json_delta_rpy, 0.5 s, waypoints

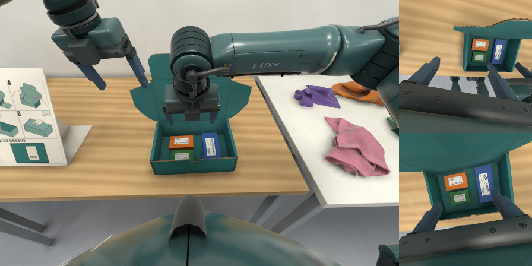R 442 1 178, 36 2 -93, 4 -100 -1, 98. L 463 158 279, 19 -14 -97, -14 -98 12, 97. Base. Head -3 47. Camera 109 -4 475, 69 -3 -73, -5 -100 0

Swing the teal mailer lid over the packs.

{"right": {"position": {"x": 24.4, "y": -70.5, "z": 87.4}, "rotation": {"roll": 4.2, "pitch": 5.3, "yaw": 6.1}}, "left": {"position": {"x": 76.4, "y": -37.7, "z": 51.9}, "rotation": {"roll": -4.1, "pitch": 2.0, "yaw": -6.1}}, "base": {"forward": -0.3, "left": 1.1, "turn_left": 0.0}, "head": {"pan": -0.1, "tilt": -0.1}}
